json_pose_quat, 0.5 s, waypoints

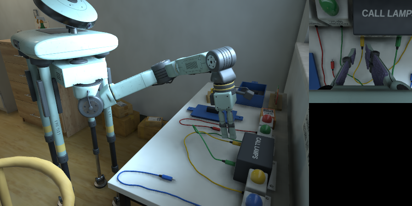R 789 243 79, 22 8 -97, 36 -93 0, 26. Base. Camera 1113 -358 466, -70 59 -40, 64 77 -1
{"arm": {"position": [0.789, 0.243, 0.079], "rotation": [0.021, -0.976, -0.183, -0.117], "gripper": 0.026}, "base": [0.000, 0.000, 0.000]}

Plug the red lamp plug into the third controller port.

{"arm": {"position": [0.658, 0.320, 0.074], "rotation": [0.056, -0.926, -0.147, -0.345]}}
